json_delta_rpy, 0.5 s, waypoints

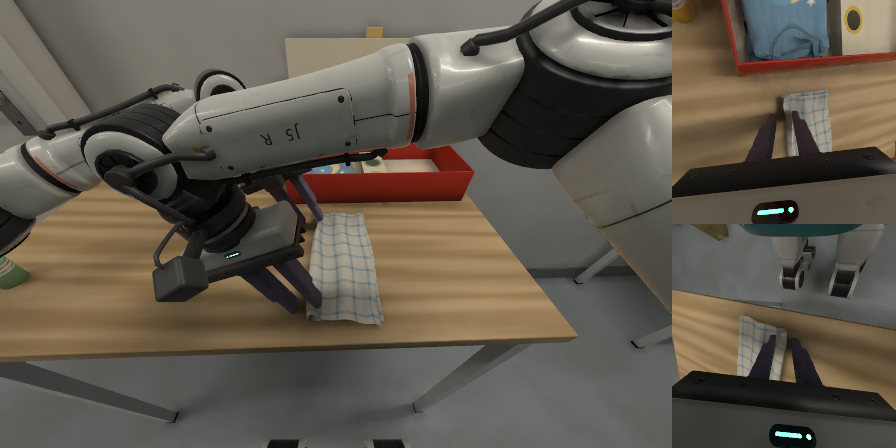R 325 50 849, 1 -37 -93, -2 93 -37, 30. L 518 57 851, 11 -37 -92, 3 -93 37, 30. Base. Head 0 43. Camera 153 0 1169, 73 0 -68, 0 -100 0

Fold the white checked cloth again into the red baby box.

{"right": {"position": {"x": -1.0, "y": 6.6, "z": 6.6}, "rotation": {"roll": 0.1, "pitch": 0.0, "yaw": 0.1}}, "left": {"position": {"x": -0.1, "y": 6.1, "z": 6.4}}, "base": {"forward": 0.1, "left": 0.0, "turn_left": 0.0}}
